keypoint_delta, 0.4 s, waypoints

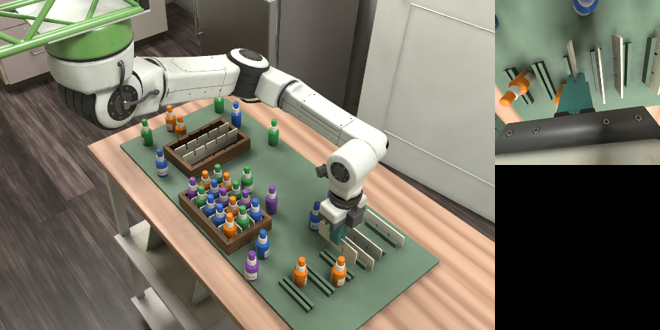R 205 902 751, 0 100 0, 80 0 60, 2. Base. Camera 992, 0 67 74, 100 0 0

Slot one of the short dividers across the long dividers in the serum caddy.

R430442566503499503496499498 B500500500
